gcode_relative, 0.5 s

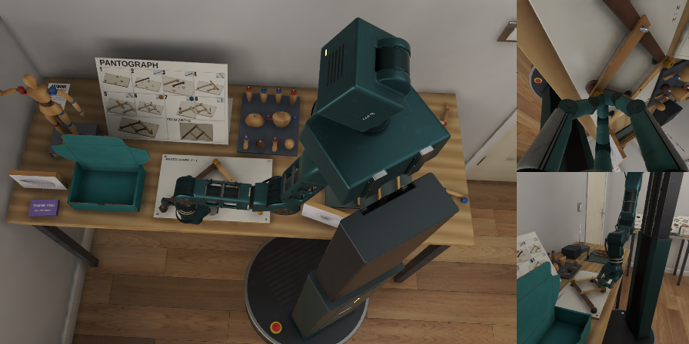R 294 245 861, 14 -48 -87, 23 -84 50, 0, tips 0 -4 150, 7 4 153, -7 4 153. Base. Camera -245 355 2328, 36 -19 -92, -48 -88 0

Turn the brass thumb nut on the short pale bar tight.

G91 G1 X1.9 Y0.4 Z11.6 A0.4 B0.1 C-35.5 S0.0
M100 (thumb) 0.0 -0.7 0.4
M100 (index) 1.4 0.4 0.9
M100 (middle) -0.9 1.0 1.1
